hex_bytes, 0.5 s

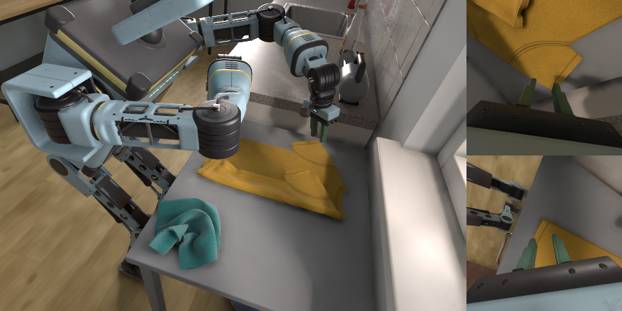R 15 579 784, -1 100 0, 92 1 40, 31. L 331 575 759, 20 98 -4, -49 13 86, 33. Base. Camera 1437, 5 67 74, 100 -8 0

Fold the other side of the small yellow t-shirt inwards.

84F81386F8067FA3E0B807A38358608C373DC1CB40800800800
